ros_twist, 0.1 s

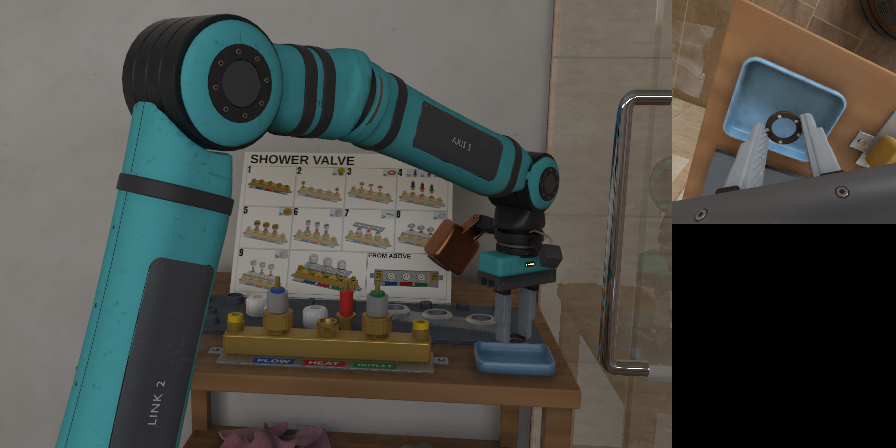R 464 -560 52, 0 1 -100, -39 92 1, 32. Camera -603 -155 421, 97 -13 -19, -13 -99 1

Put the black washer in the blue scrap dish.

twist: {linear: {x: 0.000, y: 0.000, z: -0.085}, angular: {x: 0.00, y: 0.00, z: 0.00}}
gripper: {position: 0.030}
